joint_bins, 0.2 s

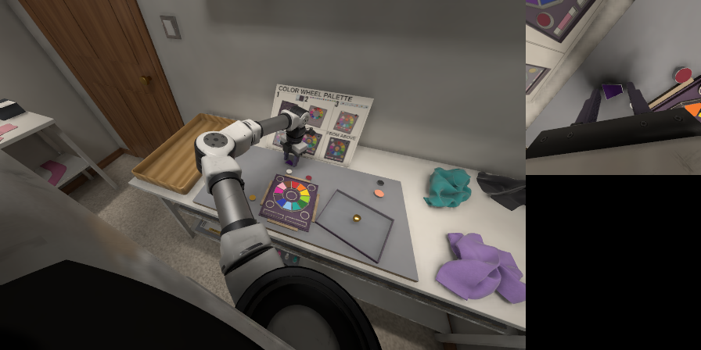R joints -57 95 101 78 83 80 4, 813 190 798, 1 1 -100, -42 -91 -1, 47. Torso joints 572. Base. Camera 239 36 1361, 59 30 -75, 46 -89 0

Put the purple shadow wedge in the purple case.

128 127 128 128 128 127 128 109 128 128 128 128
